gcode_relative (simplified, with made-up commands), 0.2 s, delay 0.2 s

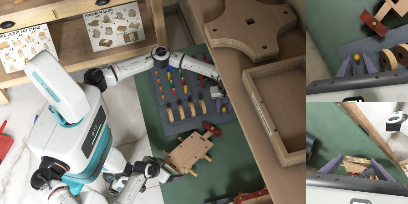R 425 31 85, 22 47 -86, -91 42 0, 110. L 583 431 28, 0 0 -100, -94 -34 0, 44. Base. Camera 735 -601 1587, -27 52 -81, 95 30 -12

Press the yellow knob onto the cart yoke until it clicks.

T1 G91 G1 X0.0 Y0.0 Z0.0 A0.0 B0.0 C0.0 S99.7
T2 G91 G1 X0.0 Y0.0 Z0.0 A0.0 B0.0 C0.0 S10.0
